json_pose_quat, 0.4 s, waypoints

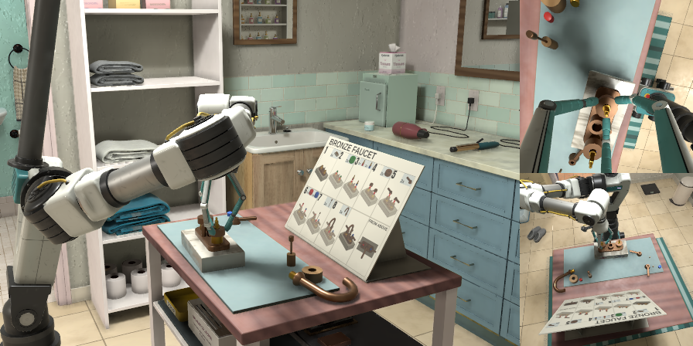R 441 -130 99, 0 -1 -100, -95 31 0, 35, tips 0 -23 198, 21 11 199, -22 12 199. Base. Camera -34 -1403 581, 41 88 -25, 91 -42 -1
{"arm": {"position": [0.441, -0.130, 0.099], "rotation": [0.003, 0.589, -0.808, 0.002], "gripper": 0.035, "thumb": [0.000, -0.023, 0.198], "index": [0.021, 0.011, 0.199], "middle": [-0.022, 0.012, 0.199]}, "base": [0.000, 0.000, 0.000]}

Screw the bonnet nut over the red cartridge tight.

{"arm": {"position": [0.441, -0.131, 0.098], "rotation": [0.003, 0.145, -0.989, 0.000], "gripper": 0.020, "thumb": [0.000, 0.002, 0.190], "index": [-0.014, -0.007, 0.184], "middle": [0.012, -0.008, 0.184]}}
